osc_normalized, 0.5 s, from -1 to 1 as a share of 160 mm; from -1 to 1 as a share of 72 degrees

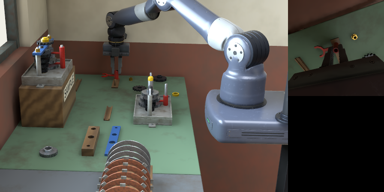R 511 -475 45, 0 0 -100, -100 2 0, 17. Camera 368 1437 669, 1 -93 -36, -100 -2 2

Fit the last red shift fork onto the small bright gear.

[-0.043, 0.065, 0.394, 0.000, 0.000, 0.000, 0.87]
